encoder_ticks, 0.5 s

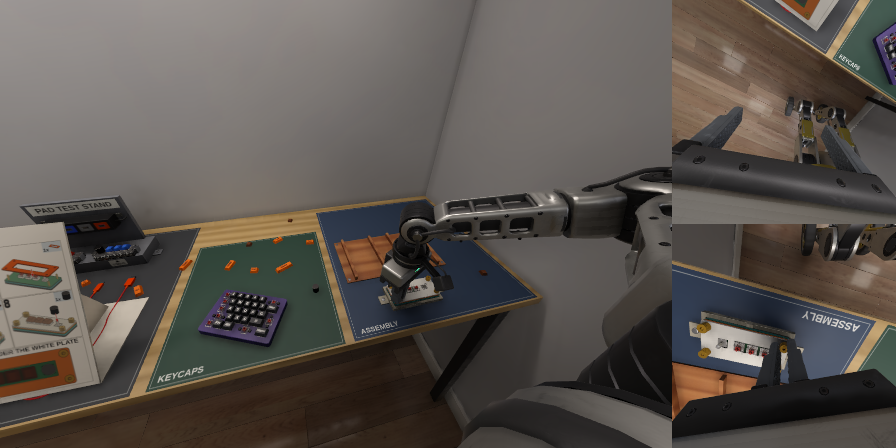R joints 87 78 -107 121 -102 73 -148, 337 -330 859, 0 0 -100, -22 98 0, 11. L joints 0 115 17 129 -61 87 -138, 297 313 1080, 0 0 -100, 0 -100 0, 110. Torso joints 413. Base. Head -29 36. Camera 117 -42 1302, 71 -39 -58, -48 -88 0
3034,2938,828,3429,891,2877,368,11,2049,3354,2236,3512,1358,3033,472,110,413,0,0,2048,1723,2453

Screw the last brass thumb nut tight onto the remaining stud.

3026,2939,836,3429,890,2879,465,0,2049,3354,2236,3512,1358,3033,472,110,413,0,0,2048,1724,2453
